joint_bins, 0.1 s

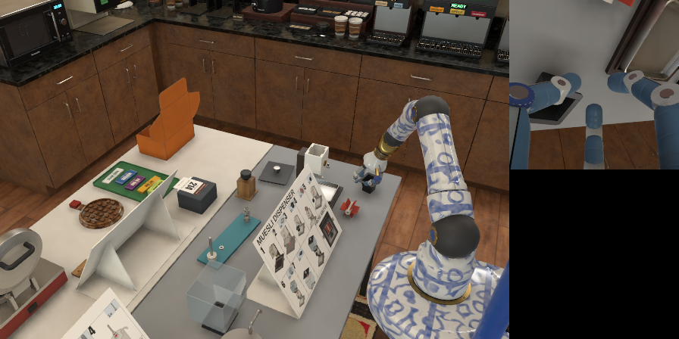R joints 63 52 -1 87 37 31 -84, 386 -493 867, 37 -9 -92, 91 -16 38, 30, tips 0 -23 147, 20 12 147, -20 12 147. Torso joints 583. Base. Camera 141 911 1924, 36 -72 -59, -90 -44 -2

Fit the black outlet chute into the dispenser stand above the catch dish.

135 126 128 129 129 130 126 54 128 128 128 128 128 128 128 128 128 128 128 128 128
